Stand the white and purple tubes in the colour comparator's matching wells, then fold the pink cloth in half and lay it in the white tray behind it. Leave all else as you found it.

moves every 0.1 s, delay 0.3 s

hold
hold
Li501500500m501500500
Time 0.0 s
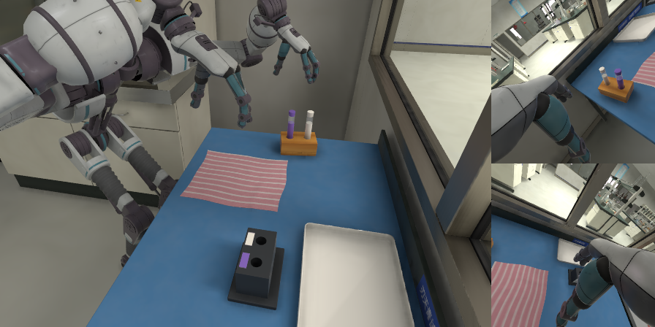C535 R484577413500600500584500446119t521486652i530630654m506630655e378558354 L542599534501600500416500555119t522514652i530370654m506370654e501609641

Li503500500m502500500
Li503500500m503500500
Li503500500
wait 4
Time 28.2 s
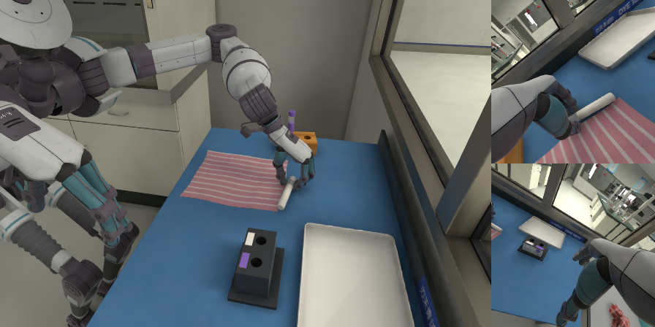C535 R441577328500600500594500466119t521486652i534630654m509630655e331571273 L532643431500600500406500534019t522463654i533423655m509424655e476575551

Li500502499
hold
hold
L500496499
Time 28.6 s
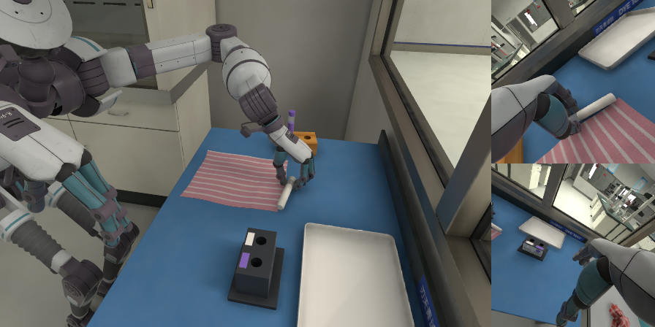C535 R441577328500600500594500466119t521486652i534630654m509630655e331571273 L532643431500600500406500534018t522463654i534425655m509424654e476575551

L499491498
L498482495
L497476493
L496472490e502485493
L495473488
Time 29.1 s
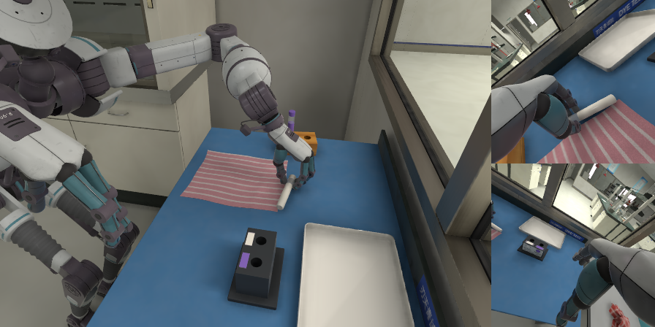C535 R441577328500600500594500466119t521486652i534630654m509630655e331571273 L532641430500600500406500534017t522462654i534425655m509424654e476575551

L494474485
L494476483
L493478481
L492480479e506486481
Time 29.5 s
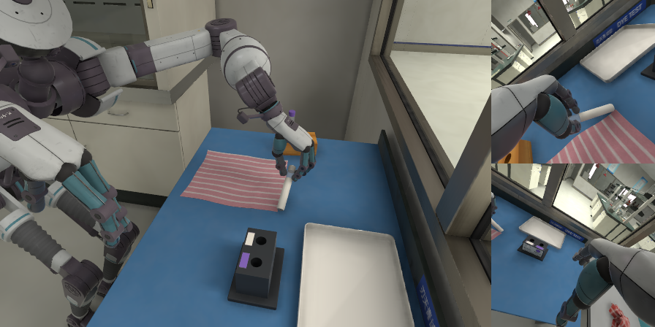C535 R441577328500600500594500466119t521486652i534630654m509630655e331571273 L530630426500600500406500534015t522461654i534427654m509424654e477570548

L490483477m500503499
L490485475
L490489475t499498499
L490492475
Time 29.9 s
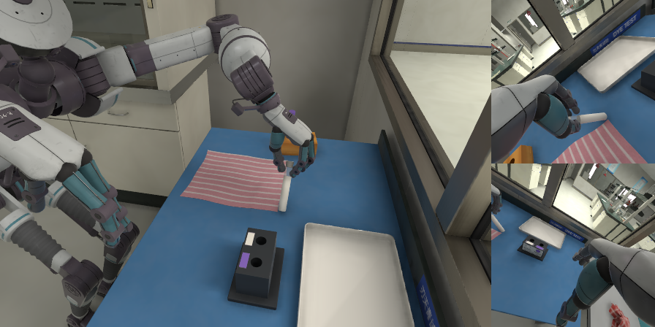C535 R441577328500600500594500466119t521486652i534630654m509630655e331571273 L527621418500600500406500534014t522460654i534427654m509424654e479565542

L492495481e505494482
L495497487e503495488
Lt500499500e501496494
hold
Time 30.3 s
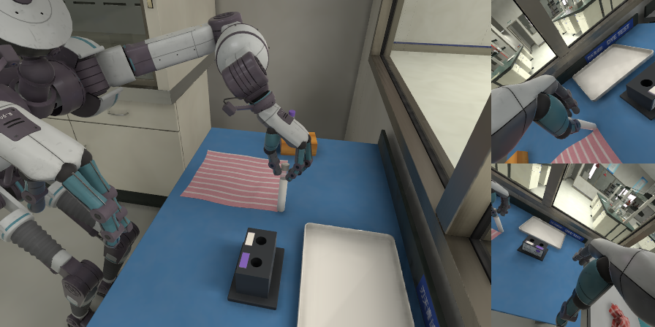C535 R441577328500600500594500466119t521486652i534630654m509630655e331571273 L523617408500600500406500534012t522459653i534427654m509426654e482562533

L500500500i500502500m500501501
Lt500497500i500504500m500503501
Lm500504501
Lt500497500i500504500m500505500
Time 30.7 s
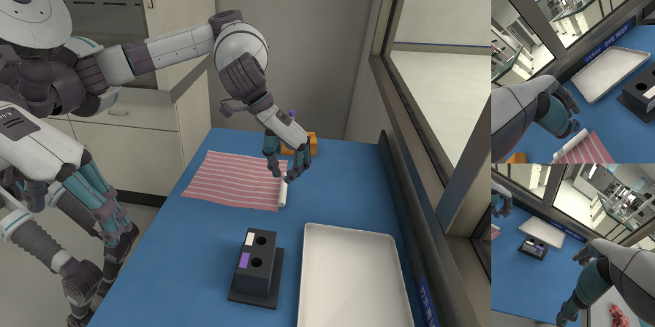C535 R441577328500600500594500466119t521486652i534630654m509630655e331571273 L523616405500600500406500534010t521458653i534427654m509427654e483560529

Lt500497500i500504500m500505500
Lt500497500i500504500m500505499
Lt500497500i500504500m500503500
Lt500497500i500502500
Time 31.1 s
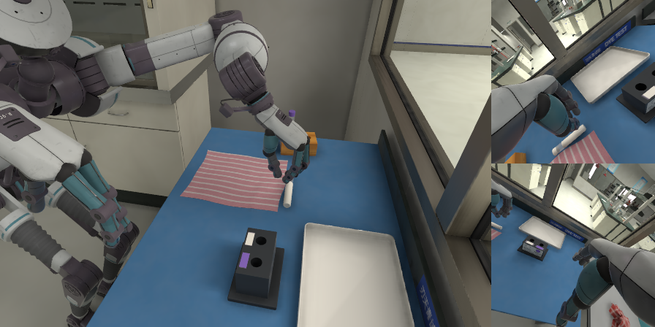C535 R441577328500600500594500466119t521486652i534630654m509630655e331571273 L522616405500600500406500534003t522455653i534432654m509432655e483560529

Lt500497500
Lt500499500i500499500m500497500
L501501503t500504500i500494500m500494500
L503503507500499500500t500508500i500490500m500491500
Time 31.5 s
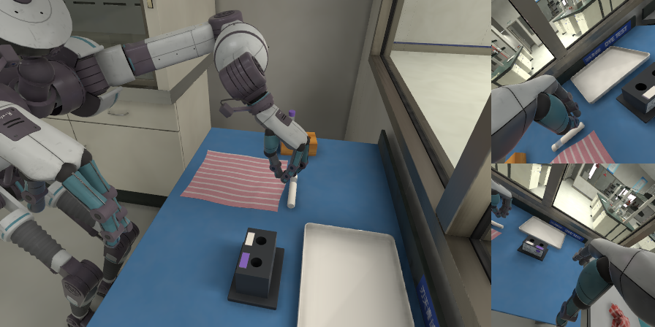C535 R441577328500600500594500466119t521486652i534630654m509630655e331571273 L522616405500600500406500534000t522452653i534436655m509435655e483561529

L507506515500497500500t500510500i500488500m500489500
L511509524500495500500t500511500i500488500m500489500
L514512532500494500500t500511500i500489500m500489500e492506525
Re502503499 L516513537500494500500t500512500i500489500m500489500e490507527
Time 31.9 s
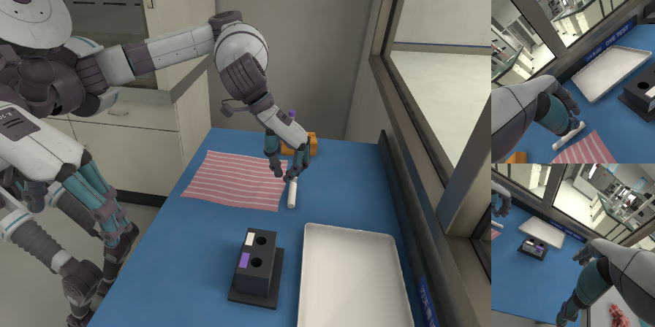C535 R441577328500600500594500466119t521486652i534630654m509630655e331571273 L523617407500600500406500534007t522456653i534428654m509428654e483561530

L517515538500494500500t500510500i500490500m500490500e490510528
Re498497500 L517516538500494500500i500494500e489510526
L514522533500494500500
L511523525500495499500
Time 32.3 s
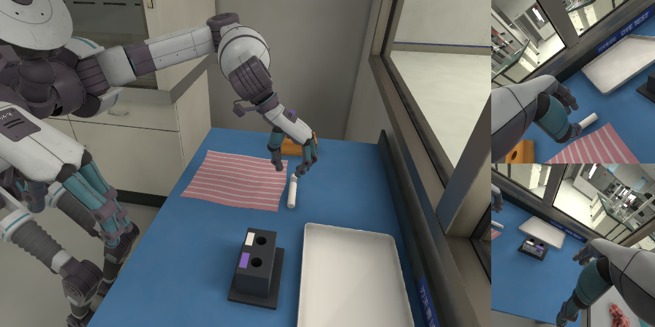C535 R441577328500600500594500467119t521486652i534630654m509630655e332572273 L529622421500600500403500526035t522469653i534414654m509414654e480564539

L506524515
L503518506
L501511501
hold
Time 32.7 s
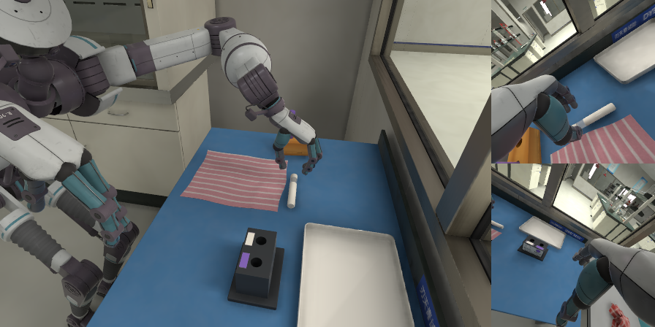C535 R441577328500600500594500466119t521486652i534630654m509630655e331571273 L534631433500600499402500518044t521474653i534410654m509409654e476569549

hold
hold
L500504500t500496500i500503500m500504500
L500509499t500495500i500504500m500505500
L500516499t500500501i499500500m499500500e502502496
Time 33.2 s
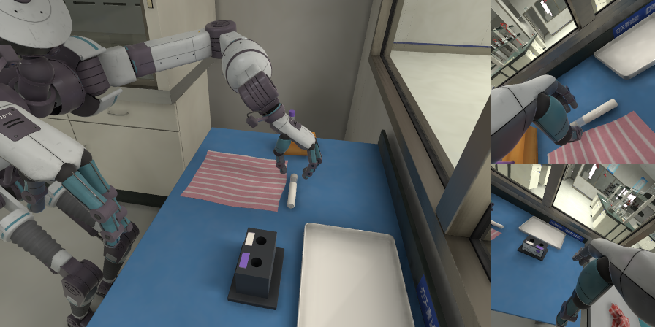C535 R441577328500600500594500466119t521486652i534630654m509630655e331571273 L535634434500600500402501518044t522474653i534410654m509409654e476572550

L501519499t500492499i499504500m500503499
L501516499t499500500i500501500m500502500
L500512500500500501500t500496499m500502500
L499506500t501488498i500506499m500506499
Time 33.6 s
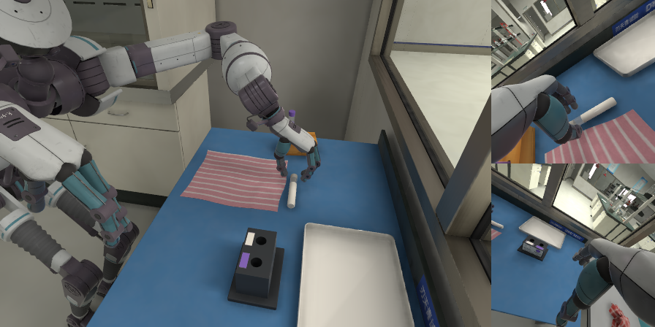C535 R441577328500600500594500466119t521486652i534630654m509630655e331571273 L535638434500600500402500518037t522471653i534413654m509413654e476573549

Lt500501500i500501500m500500501
L500500500t500504501m500499500
hold
Lm500499500
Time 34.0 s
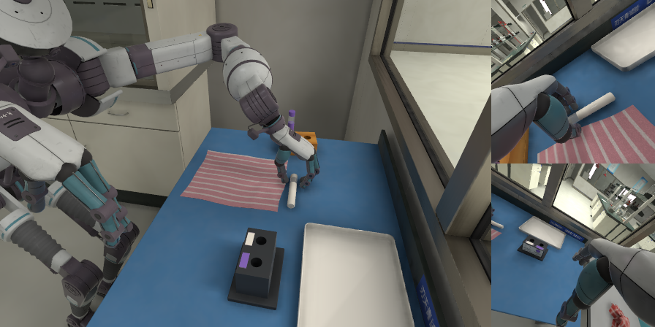C535 R441577328500600500594500466119t521486652i534630654m509630655e331571273 L535643434499600500402500518029t522465652i533415654m509416654e477574549

Li500499500
Lt500497500i500503500m500503500
Lt500493500i500506500m500507500
Lt500495500i500510500m500510500
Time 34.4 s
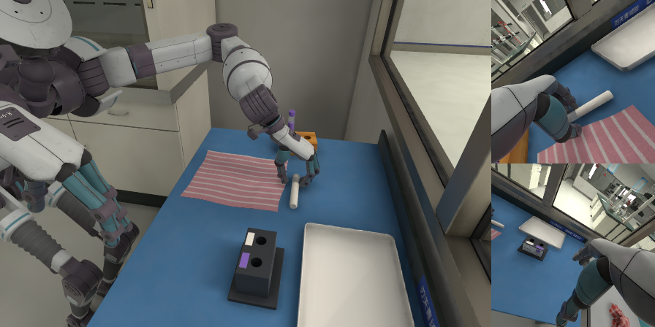C535 R441577328500600500594500466119t521486652i534630654m509630655e331571273 L535643434500600500402500518033t522468653i533416654m509415654e477575549

Lt500496500i500505500m500505500
Lt500496500i500505500m500504500
Li500502500m500502500
Lt500499500i500501500m500501500
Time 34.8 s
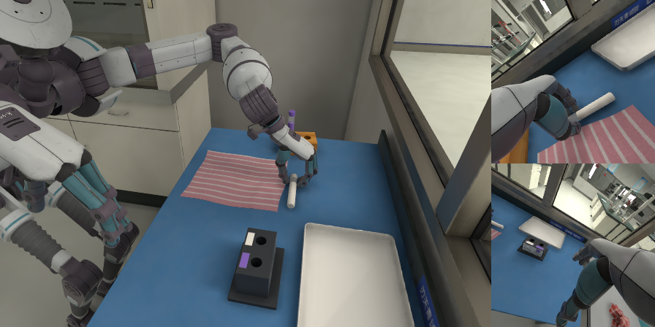C535 R441577328500600500594500466119t521486652i534630654m509630655e331571273 L535643434500600500402500518020t522464653i534423655m509423655e477575549

Lt501486496i499507498m500507497
Lt502475492i498513496m499513495
Lt502473491i498513496m499513495
Lt502477492i498511496m499511495
Lt502479494i499510497m499510496
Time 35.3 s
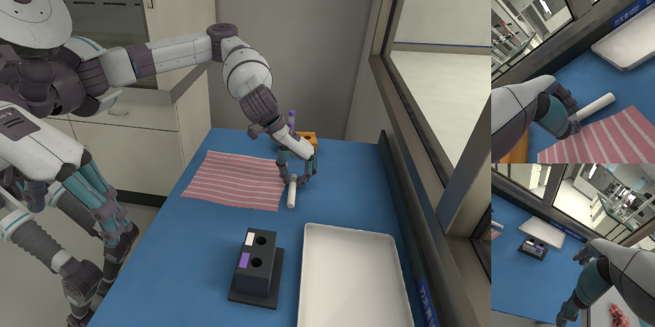C535 R441577328500600500594500466119t521486652i534630654m509630655e331571273 L535643434500600500402500518016t522462653i534425655m509425654e477574549

Lt501482495i499509498m499509497
Lt501484495i499508497m499508497
Lt501486496i499507498m500507497
L500499500t501490497i499505498m500505498
L500495500t500491498i499505499
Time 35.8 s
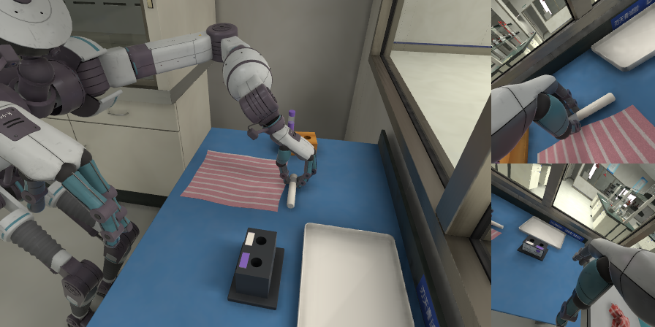C535 R441577328500600500594500466119t521486652i534630654m509630655e331571273 L535643434500600500402500518015t522461653i534426655m509426655e477574549

L500489500
L500482500
L500480500t500491498i500504499m500504499
L500484499t500492498
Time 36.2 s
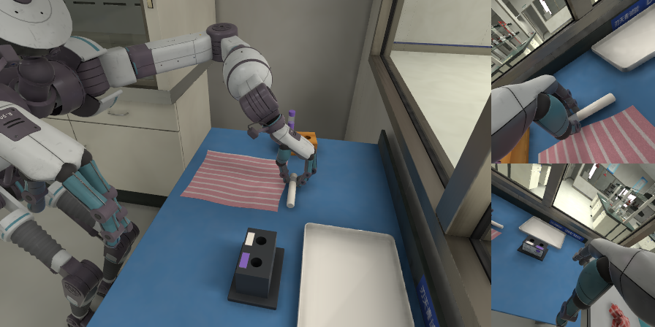C535 R441577328500600500594500466119t521486652i534630654m509630655e331571273 L535642434500600500402500518016t522462653i534426655m509426655e477574549

L500491500t500493499i500503499m500503499
Lt500494499e500496499
Re500500500 Lt500495499i499502499
hold
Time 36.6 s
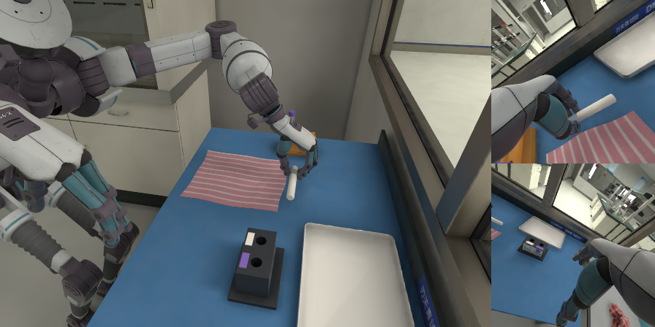C535 R441577328500600500594500466119t521486652i534630654m509630655e331571273 L535635433500600500402500518016t521463654i534426655m509426655e476572549

Lm499502499
Lt500495499
L500499499t501494498
L501497499501501499500t501489497i500504499m500505498
